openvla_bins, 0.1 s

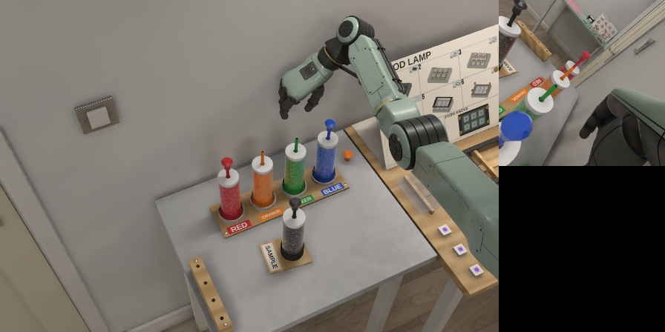R 126 -146 1541, -9 48 87, -91 32 -28, 30, tips 20 22 149, 19 91 151, 8 52 90, -13 48 80. Camera 1339, -2 -61 -79

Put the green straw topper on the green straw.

128 130 130 128 128 128 65 128 128 128 128 128 128 128 128 128 128 128 128
